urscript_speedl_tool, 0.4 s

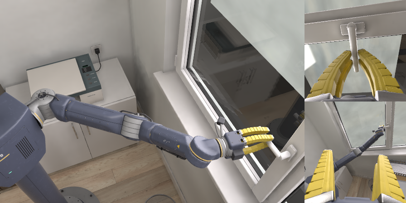R -384 692 266, 70 7 71, 64 40 -66, 110. L 385 801 488, 97 -1 23, 1 100 0, 14. Camera 2269, 0 78 63, 100 0 0

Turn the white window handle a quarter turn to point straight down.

speedl(in_tool([0.000, 0.000, 0.000, 0.00, 0.00, 0.00]), a=5) # right
rq_move(0) # right
speedl(in_tool([-0.001, 0.000, 0.022, -0.01, -0.04, 0.00]), a=5) # left
rq_move(252) # left
